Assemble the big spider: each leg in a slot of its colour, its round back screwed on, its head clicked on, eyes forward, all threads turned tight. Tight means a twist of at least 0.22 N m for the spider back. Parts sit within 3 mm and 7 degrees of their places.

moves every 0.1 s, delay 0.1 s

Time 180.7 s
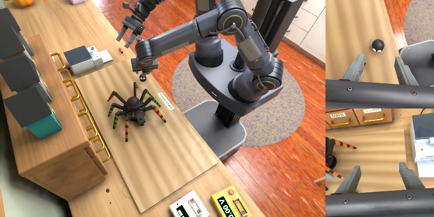C555 R451660466446559440429506570072e535575473 L478683435494589546599500513056e553595412

R499498517502487507500 L496521515499507499500e482522506
L499510506
L500503502
R500501501
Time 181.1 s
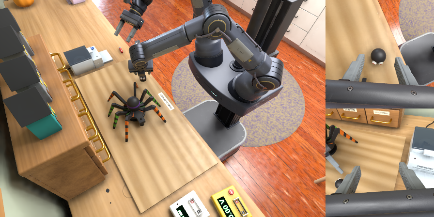C555 R451659470449557435421500561072e531575478 L477688438497589546600499507056e550600416

hold
hold
hold
hold
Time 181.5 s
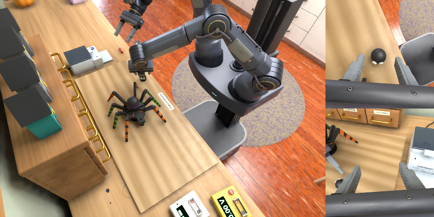C555 R451659470449557435421500562072e531575478 L477688438497589546600499507056e550600416

L501501501
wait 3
L500506505499502501500
L499512509499503501500
L498518511499503500500
L499521508500502500500
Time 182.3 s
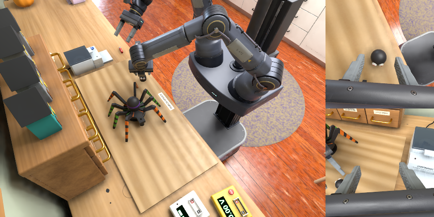C555 R451659470449557435421500562072e531575478 L477693441498589545600500504056e548602417

L500520505500501500500
L501517502
L500511502
R501501502 L500505501
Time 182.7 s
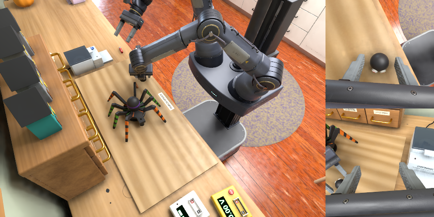C555 R451659470449557435421500562072e531575478 L477699442499589545600500503056e545606417

hold
hold
L501500502500500500460
L501500502500500500460
L500501502500500500460
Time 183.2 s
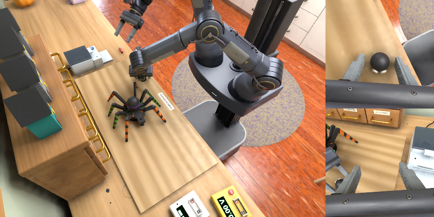C555 R451659470449557435421500562072e531575478 L477699442499589545600500503056e545606417

L500501501
L501501501500500500460
L501501501499500500464
L500499501
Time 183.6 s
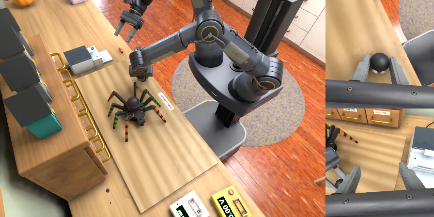C555 R451659470449557435421500562072e531575478 L477699442499589545600500503035e545606417

L500489502
L501476501
L501463497500498500500
L501455491500496500500
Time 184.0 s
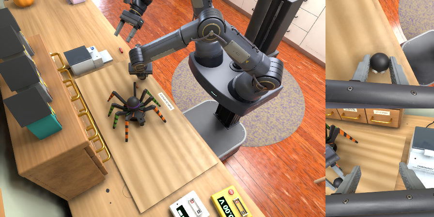C555 R451659470449557435421500562072e531575478 L477690441498589545600500504035e549601417

L501452483500494500500
L501454475500492500500
L502467465500491500500
L502477455500490500500
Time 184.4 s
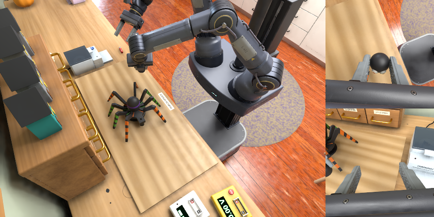C555 R451659470449557435421500562072e531575478 L477671430493589544599501515035e556592412

L502490450500490500500
L502496447500490500500
L502500448500491500500
L502500446499491500500
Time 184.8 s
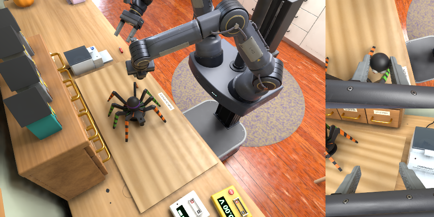C555 R451659470449557435421500562072e531575478 L477668408486589543596500529035e559590403

L502501447499491500500
L503503448500491500500
L502508449500491500500
L502514451499491500500
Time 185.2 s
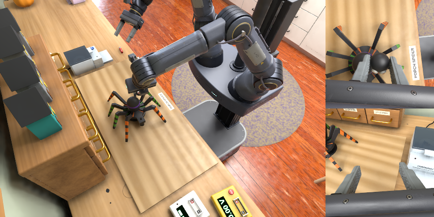C555 R451659470449557435421500562072e531575478 L478670385481589541591500541035e558591393

L502524461499492500500
L502531473500494500500
L501530488500497500500
L500524497
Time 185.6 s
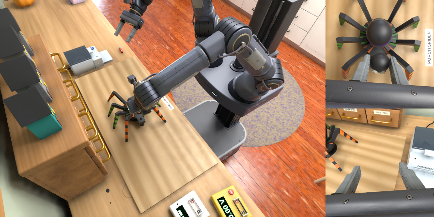C555 R451659470449557435421500562072e531575478 L478681372478589539587500549035e555596387

L501515502
hold
hold
hold
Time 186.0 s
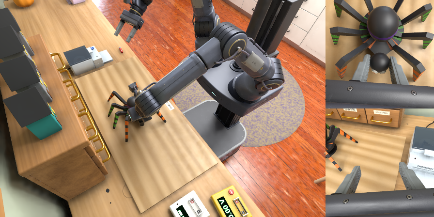C555 R451659470449557435421500562072e531575478 L478685372478589539587500549035e554597387

hold
hold
L500500502
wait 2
L501500502
hold
L501500502500499500500
L502503502
L502506502500499500500
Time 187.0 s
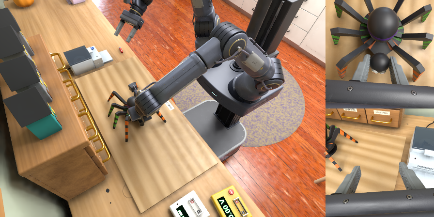C555 R451659470449557435421500562072e531575478 L478685372477589539587500550035e554597387

L502507502500499500500
L502506502
L501505501
L501506501
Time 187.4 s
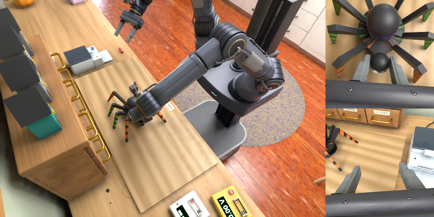C555 R451659470449557435421500562072e531575478 L479687372477589539586500550035e554597387

L501507502
L501510502
L501513501
L501516501
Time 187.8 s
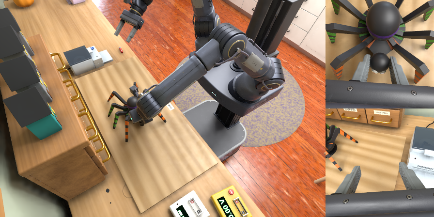C555 R451659470449557435421500562072e531575478 L479688372476589539586501550035e554598386

L501520501
L501522501
L501519501
L501518501
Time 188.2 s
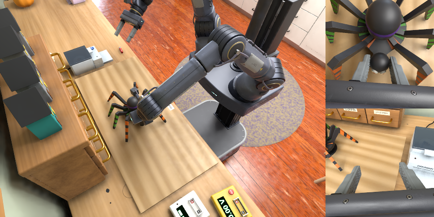C555 R451659470449557435421500562072e531576478 L479690372476588540586501550035e553599385

L501512501
L501506501
L501502502497499498500
L500498503496499497500
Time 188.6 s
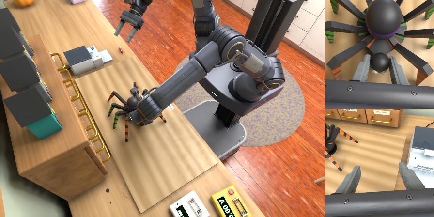C555 R451660470449557436421500562072e531576478 L479690372477589539586500550035e553599386

L500497503496500497500
L500496503496500498500
hold
hold
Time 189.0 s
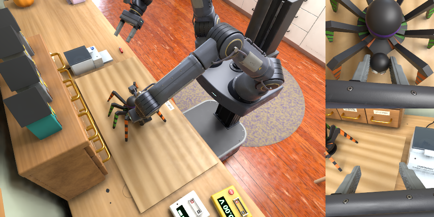C555 R451659470449557435421500562072e531575478 L478689372479591535586500551035e553598389

hold
L501502501502500501500
L502504500504500503500
hold
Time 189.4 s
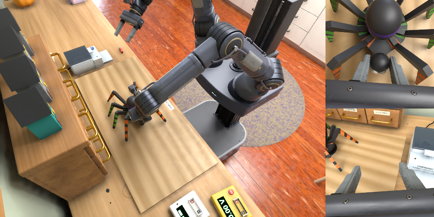C555 R451659470449557435421500562072e531575478 L479690372478590538586500551035e553598387

L501501501
L501500502500500500500
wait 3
L501500502500500500510
L501500502500500500509
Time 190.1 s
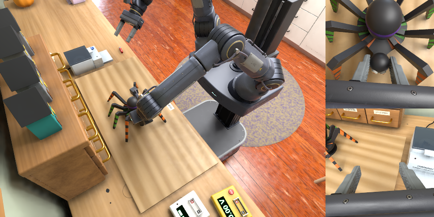C555 R451659470449557435421500562072e531575478 L479690372477589538586500551035e553598387

hold
hold
hold
L500501501
L501495500
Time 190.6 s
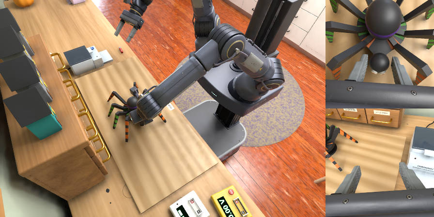C555 R451659470449557435421500562072e531575478 L479690372477589539586500551044e553598387

L502484499
L503471498
L504461496500500500500
L506454494
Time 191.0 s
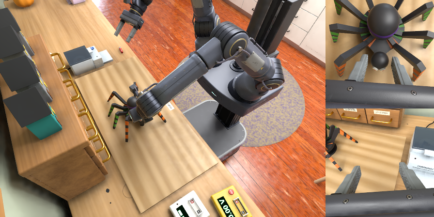C555 R451659470449557435421500562072e531575478 L479681371477589539586500551044e557594387

L507449491
L507452491
L506461493
L504475496
